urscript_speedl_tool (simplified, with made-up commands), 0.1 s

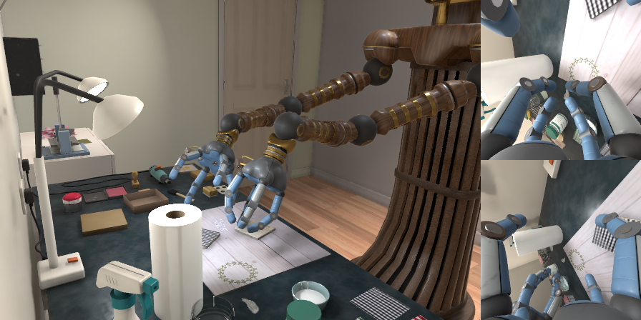R -108 396 1003, -29 57 -77, 80 58 13, 175, tips 0 -97 179, 97 0 179, 0 97 179, -97 0 179. L 14 418 850, -43 82 -39, -4 41 91, 33, tips 0 27 179, 26 0 179, 0 -26 179, -27 0 179. Camera 568, 1 28 96, 100 -2 0

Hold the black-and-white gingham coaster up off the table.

right: speedl(in_tool([0.049, 0.047, 0.047, 0.00, 0.00, 0.00]), a=5)
right: rq_move(26)
right: set_thumb([0.000, 0.000, 0.000])
right: set_index([0.000, 0.000, 0.000])
right: set_middle([0.000, 0.000, 0.000])
right: set_ring([0.000, 0.000, 0.000])
left: speedl(in_tool([-0.037, 0.035, 0.067, 0.00, 0.00, 0.00]), a=5)
left: rq_move(212)
left: set_thumb([0.000, 0.000, 0.000])
left: set_index([0.000, 0.000, 0.000])
left: set_middle([0.000, 0.000, 0.000])
left: set_ring([0.000, 0.000, 0.000])
